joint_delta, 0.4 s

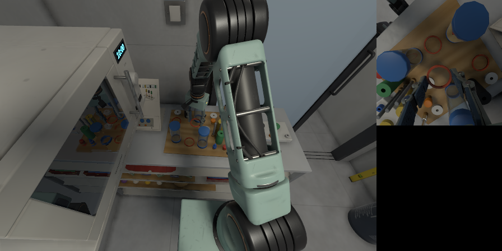R joints -20 41 -7 101 7 38 33, 520 126 119, 0 0 -100, 41 91 0, 58. Torso joints 392. Base. Camera -6 139 760, 61 3 -79, 5 -100 0

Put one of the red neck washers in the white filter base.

R546413486490487602452496 B500500500
